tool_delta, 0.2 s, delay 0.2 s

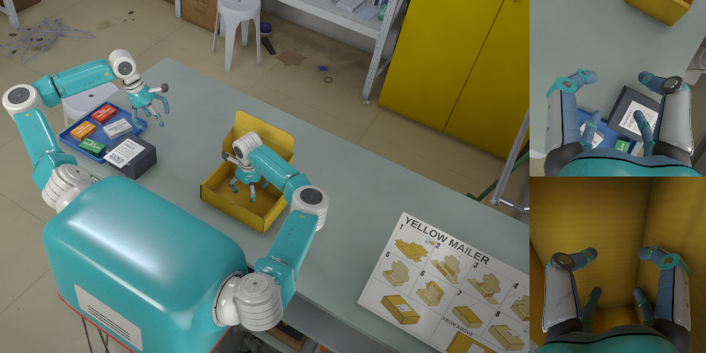R 59 1236 1085, 8 99 12, 97 -11 22, 76, tips 0 -44 123, 45 0 123, 0 45 123, -44 0 123. L -257 1095 1232, 37 93 -4, 57 -26 -78, 75, tips 0 44 123, 44 0 123, 0 -44 123, -44 0 123. Base. Camera 2072, 6 73 68, 100 -9 0

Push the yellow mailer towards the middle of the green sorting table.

R500500500500500500501i500500500m500501500r500500500 L500500500500500500501t500501500i500500500m500500500r499500500 B515500500
